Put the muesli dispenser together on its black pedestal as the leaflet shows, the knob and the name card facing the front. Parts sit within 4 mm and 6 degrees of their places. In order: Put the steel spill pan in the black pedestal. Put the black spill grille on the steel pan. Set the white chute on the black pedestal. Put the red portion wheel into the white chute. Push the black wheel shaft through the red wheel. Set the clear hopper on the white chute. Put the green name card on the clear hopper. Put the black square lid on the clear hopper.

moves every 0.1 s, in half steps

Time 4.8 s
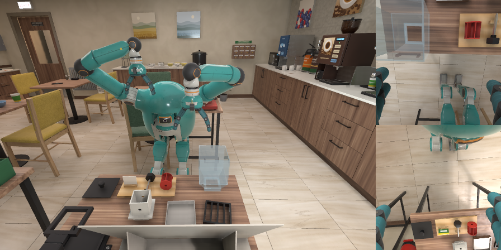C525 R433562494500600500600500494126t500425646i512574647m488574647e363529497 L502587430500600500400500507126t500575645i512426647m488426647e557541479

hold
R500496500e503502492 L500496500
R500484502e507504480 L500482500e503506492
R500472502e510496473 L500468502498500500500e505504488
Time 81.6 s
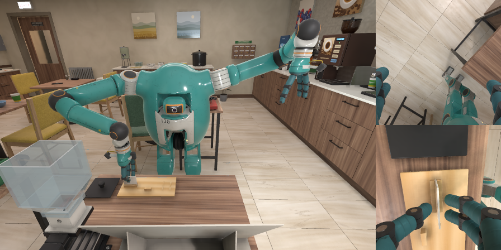C525 R433637411501600508500492600016t500483645i512516647m488516646e366556434 L603553426500600500417500445126t500575645i512426647m488426647e617522494

hold
Rt500505500i500495500m500496500
Rt500505500i500495500m500496500
Rt500505500i500495500m500496500
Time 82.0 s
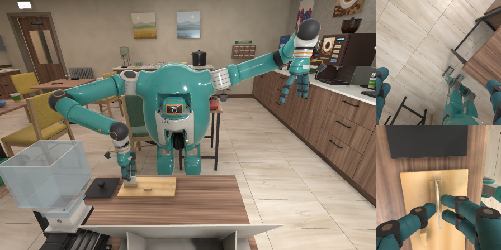C525 R433637411501600508500492600004t500489646i512510647m488511646e366556434 L603553426500600500417500445126t500575645i512426647m488426647e617522494

Rt500505500i500495500m500496500
Rt500505500i500495500m500496500
Rt500500499i500499500m500495500
Rt500502499i500498499m500499500
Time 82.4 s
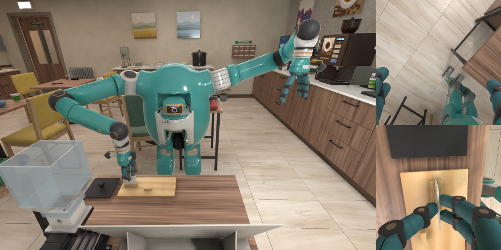C525 R433636411501600508500492600000t500491646i512508647m488508647e366556434 L603553426500600500417500445126t500575645i512426647m488426647e617522494

Rt500506497i500495497m500497498
Rt500510496i500493497m500496498
Rt500510496m500495497
Ri500493497
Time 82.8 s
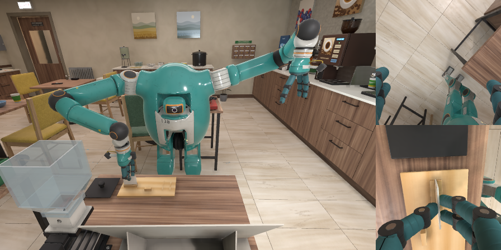C525 R433637411501600508500492600000t500493645i512508647m488508646e366556434 L603553426500600500417500445126t500575645i512426647m488426647e617522494

Rm500494497
hold
hold
R500480500e498482500
R500458496e496470500
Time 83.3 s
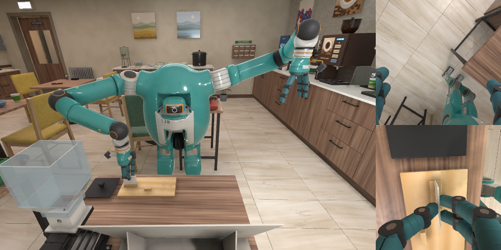C525 R433635411501600508500492600000t500493645i512508647m488508646e365555434 L603553425500600500417500445126t500575645i512426647m488426647e617522494

R493442482e494464504
R486434469e494462504
R481422455e494456504
R479418451502502500500
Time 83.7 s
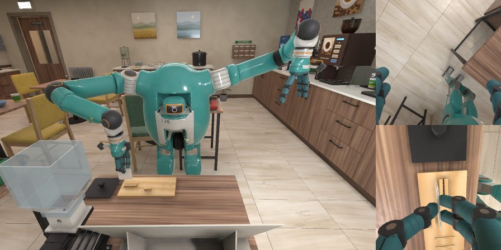C525 R430621405501600508500492600000t500493645i512507647m488508646e364546434 L603553426500600500417500445126t500575645i512426647m488426647e617521494

R477412449
R475412450500500498500
R477412451494500498500
R477412453488500501500
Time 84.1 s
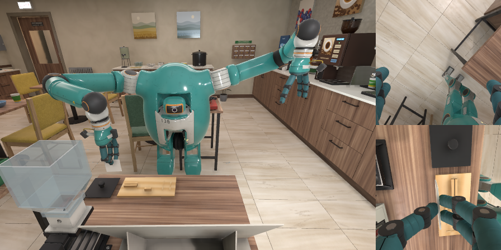C525 R424601394502600506500494600000t500493645i512507647m488508646e364538436 L603553426500600500417500445126t500575645i512426647m488426647e617521494

R477412455480502501500
R475412456472504502500e491456521
R475414454470502502500e490458523
R475418450470502502500
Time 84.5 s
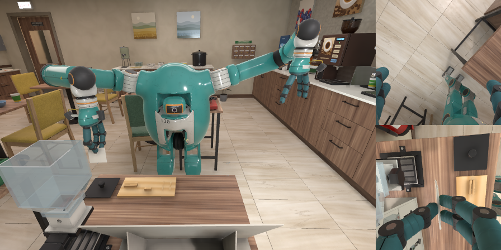C525 R419581383501599487502513599000t500493645i512507647m488508646e362529440 L603553426500600500417500445126t500575645i512426647m488426647e617521494

R474424444470502502500
R476426441470502502500
R480442447474502502500
R485458457478502501500
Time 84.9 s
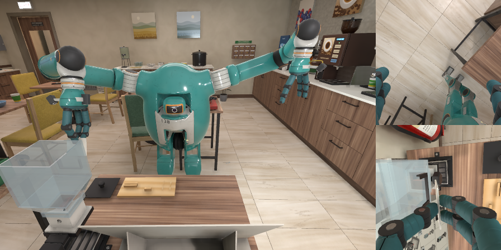C525 R414566370500594466503534594000t500493645i512507647m488508646e362525442 L603553426500600500417500445126t500575645i512426647m488426647e617522494

R490478475
hold
R500500500498500500500
hold
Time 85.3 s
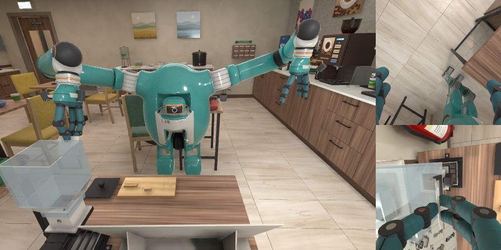C525 R413563367499592461504539592000t500493645i512507647m488508646e362525442 L603553425500600500417500445126t500575645i512426647m488426647e617522494

R500500500
R500500500500500498500
R498502498499498492500
R494504496499494488500
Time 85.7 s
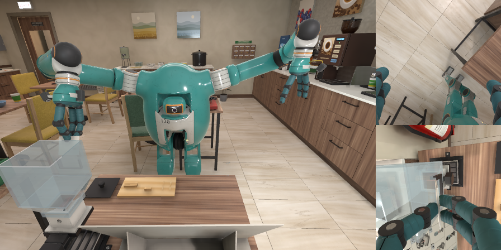C525 R413563367502592461504539592000t500493645i512507647m488508646e361525443 L603553426500600500417500445126t500575645i512426647m488426647e617522494

R494504494499494486500
R494504494499496488500
R496508496499498492500
R500512496
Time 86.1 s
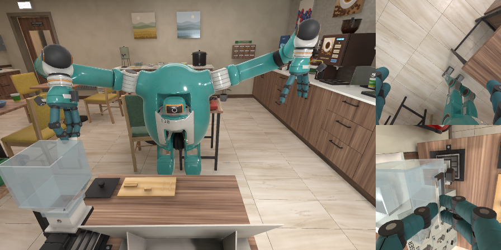C525 R411564366511591460504540592000t500493645i512507647m488508646e358527445 L603553426500600500417500445126t500575645i512426647m488426647e617522494

R498510498
R496504500500500502500
R502502500501504508500
R510504497501508514500
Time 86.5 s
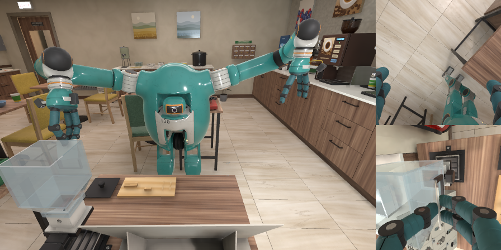C525 R411565366508591460505539592000t500493645i512507647m488508646e359527444 L603553426500600500417500445126t500575645i512426647m488426647e617522494

R512506497501508514500
R508508497499506512500
hold
R500500500500500502500
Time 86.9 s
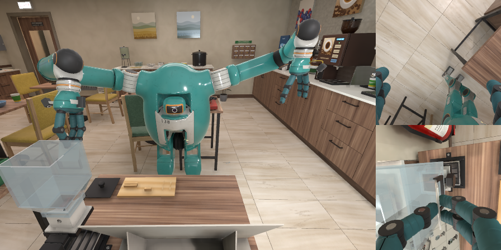C525 R413567365499592460505540591000t500493645i512507647m488508646e362527441 L603553425500600500417500445126t500575645i512426647m488426647e617522494

R500500500
hold
hold
hold
Rt500504498i500496499m500497499
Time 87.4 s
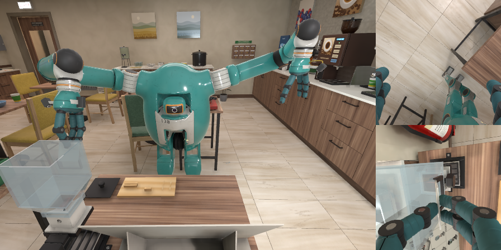C525 R413567365499592460505540592000t500493645i512507647m488508646e362527441 L603553426500600500417500445126t500575645i512426647m488426647e617522494

Rt500501500i500499500m500499500
Rt500498500i500502500m500502500
Rt500497500i500503500m500503500
Rt500496500i500504500m500504500
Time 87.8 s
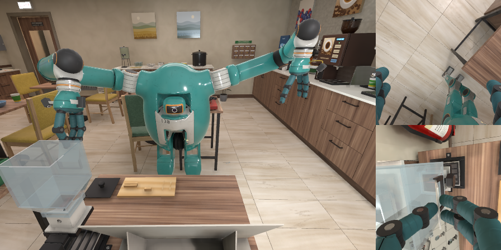C525 R413567365499592460505540592003t500490646i512510647m488510646e362527441 L603553426500600500417500445126t500575645i512426647m488426647e617522494

Rt500494500i500505500m500505500
Rm500503500
hold
Rt500497500
hold
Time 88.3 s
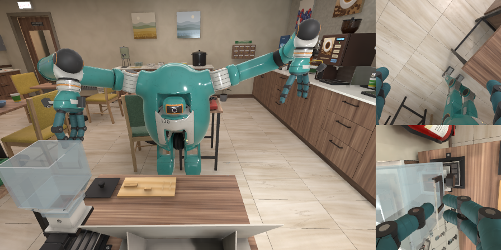C525 R413567365499592460505540592012t500485646i512514647m488514646e362527441 L603553426500600500417500445126t500575645i512426647m488426647e617522494

R500498502
R500496506
R501490516e495488512
R500482530498498500500
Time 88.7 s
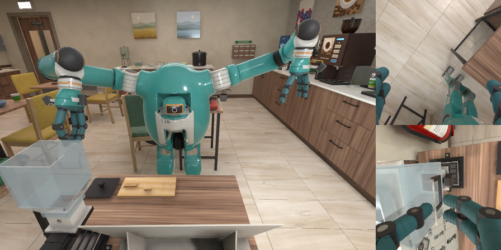C525 R413565368499591460505540591013t500484646i512514647m488514646e361526442 L603553425500600500417500445126t500575645i512426647m488426647e617521494

R500488534496498500500t500501500
R502516530494498500500
R501530516494498500500
R498530500494498500500
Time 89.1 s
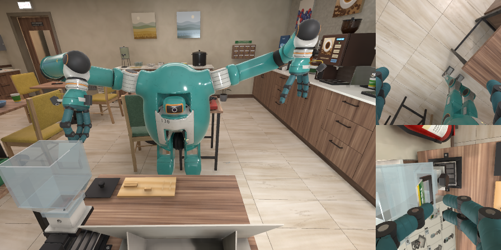C525 R413568373499590455503545589012t500485646i512514647m488514646e358525447 L603553426500600500417500445126t500575645i512426647m488426647e617521494

R499522488
R501512480496500500500
R499504478496500500500
R498502476496500500500
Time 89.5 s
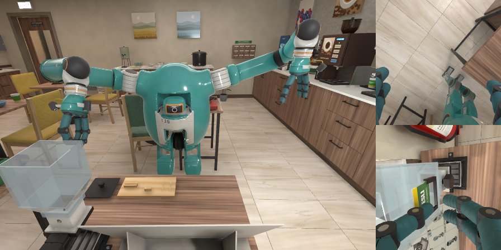C525 R413570368499588453503547588012t500485646i512514647m488514646e358527446 L603553426500600500417500445126t500575645i512426647m488426647e617521494

R499502482
R499502492498500500500
hold
hold
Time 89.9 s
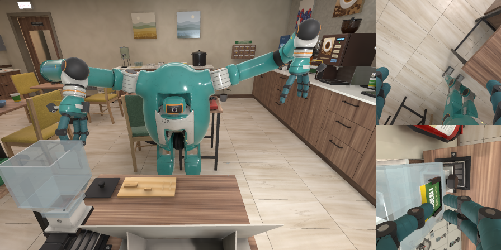C525 R413571367499588452503548588012t500485646i512514647m488514646e358528445 L603553426500600500417500445126t500575645i512426647m488426647e617521494

R500494526502504498500t500496500i500504499m500504500
R499492548504510496500t500488500i500512499m500513500
R495512548503520492500t500486500i500514500m500515500
R493540541505530488500i500512500
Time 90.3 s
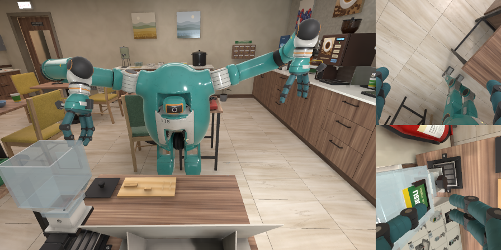C525 R412572376498589454515546588034t500474646i512525646m488525646e356527449 L603553426500600500417500445126t500575645i512426647m488426647e617521494

R490552535505534486500t500494500
R490552531503534486500
R490552531503534486500
R490554533505534486500e487508517
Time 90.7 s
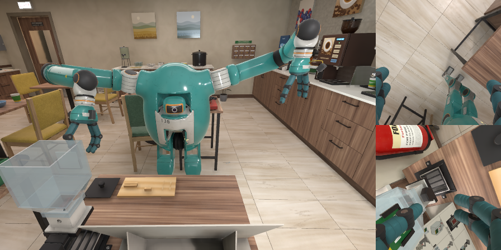C525 R410584383496591458543540581042t500470646i512529646m488529646e353530453 L603553426500600500417500445126t500575645i512426647m488426647e617521494

R490552533503534488500e489506515
R490550533503534488500
R490552531503534486500
R488552531503534486500
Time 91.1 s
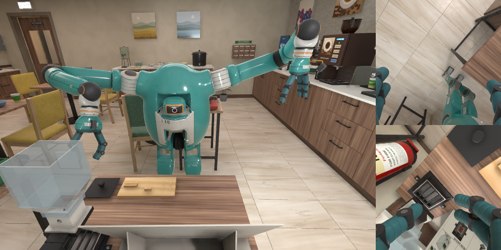C525 R407596390495592461566532568042t500470646i512529646m488529646e350532456 L603553426500600500417500445126t500575645i512426647m488426647e617522494

R488552533505532486500
R490552533505532486500
R488552533503534488500
R488552533503534488500
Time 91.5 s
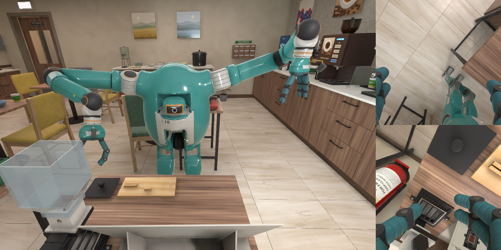C525 R405608398496594465584522549042t500470646i512529646m488529646e348536459 L603553426500600500417500445126t500575645i512426647m488426647e617522494

R488554533503534486500
R488554531503534486500
R488554531503534488500
R486554531503534488500
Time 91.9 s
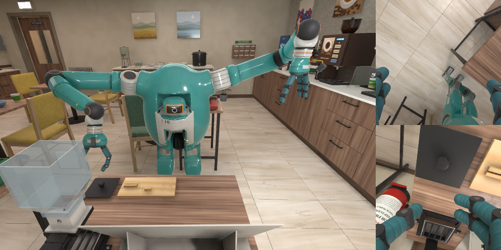C525 R403620404497595469596511525042t500470646i512529646m488529646e346539462 L603553426500600500417500445126t500575645i512426647m488426647e617522494

R488554529503532486500
R488552527503532486500
R490546523503528490500
R493538518503522492500
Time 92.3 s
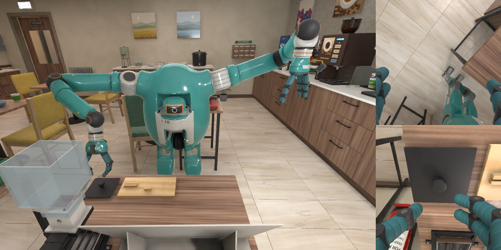C525 R400630410499596472600502503042t500470646i512529646m488529646e345543465 L603553426500600500417500445126t500575645i512426647m488426647e617522494

R497522510502512494500
R498506502500504498500
hold
hold
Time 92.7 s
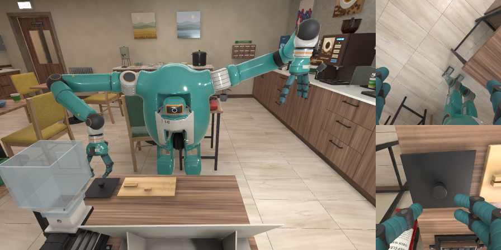C525 R400632411500596472600500499042t500470646i512529646m488529646e345544466 L603553426500600500417500445126t500575645i512426647m488426647e617522494

R504524498
R506546498498498500500
R504550500
R500544500e505520488
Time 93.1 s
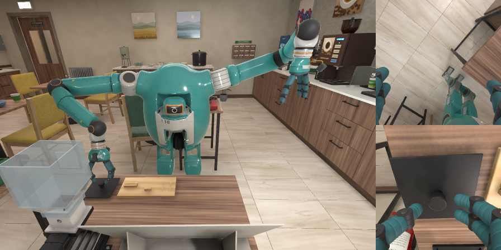C525 R401641411500596472600500500042t500470646i512529646m488529646e345549464 L603553425500600500417500445126t500575645i512426647m488426647e617522494

R500526500e503510492
hold
R500502502
Rt500505500i500496500m500496500
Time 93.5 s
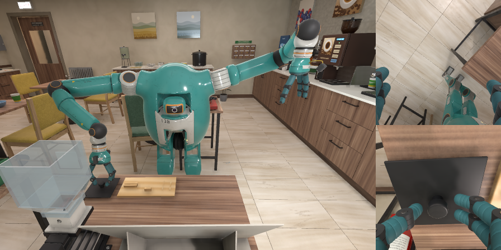C525 R401643411500596472600500500042t500470646i512529646m488529646e346551462 L603553426500600500417500445126t500575645i512426647m488426647e617522494

Rt500512500i500488500m500488500
Rt500512500
Rt500504499i500498500m500498500
Rt500514495i500490497m500490497
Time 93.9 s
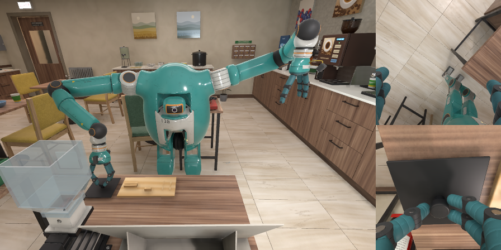C525 R401643411500596472600500500023t500480645i512520646m488520647e346551462 L603553426500600500417500445126t500575645i512426647m488426647e617521494

Rt500518492i500486495m500486495
Rt500522491i500482494m500482494
Rt500522489i500482493m500481493
Rt500521490i500484494m500482493
Rt500520491i500485495m500483494
Rt500518492i500486495m500484494
R500494498t500517493i500487496m500485495
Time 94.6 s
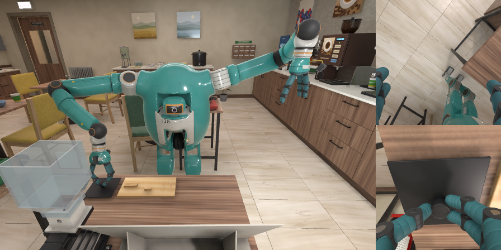C525 R401643411500596472600500500017t500484644i512517646m488518646e346551462 L603553426500600500417500445126t500575645i512426647m488426647e617522494

R502470496m500486495
R505442492t500516493i500488496
R507418485t500515494
R511406479500502500500i500489496m500487496
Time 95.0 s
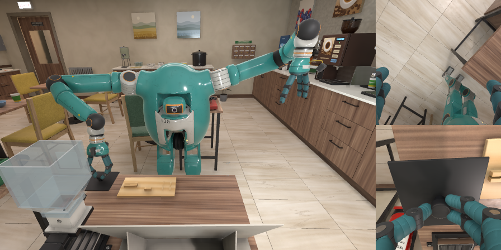C525 R402629408500596471600500500017t500483644i512517646m488518646e346544464 L603553426500600500417500445126t500575645i512426647m488426647e617522494

R510402477t500514494m500488496
R512404475i500490496
R512404475502500498500t500513495
R510402475m500489496
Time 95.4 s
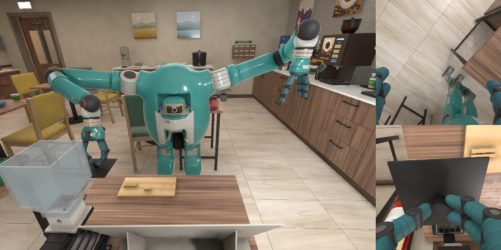C525 R404607403500596472600499499017t500483645i512517646m488518646e346536464 L603553426500600500417500445126t500575645i512426647m488426647e617522494

R510402475502502500500i500491497
R510404473e511472485
R510404471e513472483
R510404471e515476479
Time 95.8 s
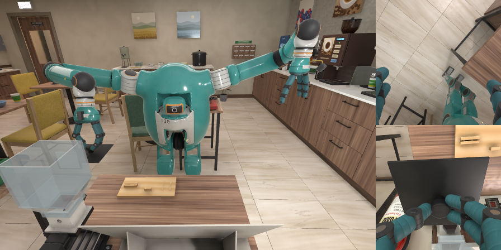C525 R406586397500596472600500498017t500483645i512517646m488518646e349530462 L603553426500600500417500445126t500575645i512426647m488426647e617521494

R510406471500502500500e516478475
R510408469
R510404465
R508408463
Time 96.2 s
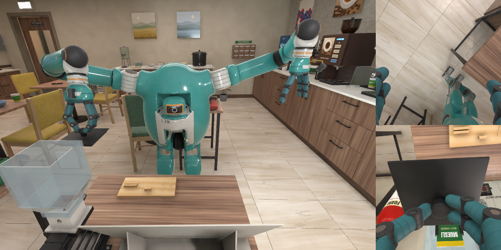C525 R408565390500596473600500498017t500483645i512517646m488518646e353525455 L603553426500600500417500445126t500575645i512426647m488426647e617522494

R507412455
R506418447500502500500
R506430435
R507444421e552478444
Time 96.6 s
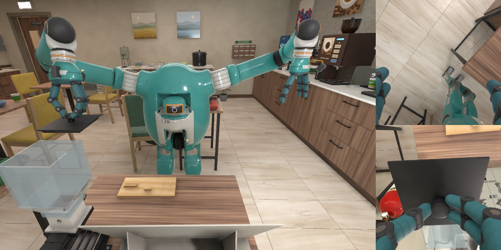C525 R409548377500596473600500497017t500483645i512517646m488518646e361521444 L603553426500600500417500445126t500575645i512426647m488426647e617521494

R506468411500502502500
R504486404
R503504402
R506514403
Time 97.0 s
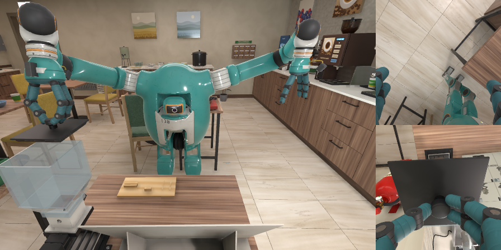C525 R411546356499597474600500496017t500483645i512517646m488518646e375519431 L603553425500600500417500445126t500575645i512426647m488426647e617522494

R504520416
R502520434
R500512464
R499504488
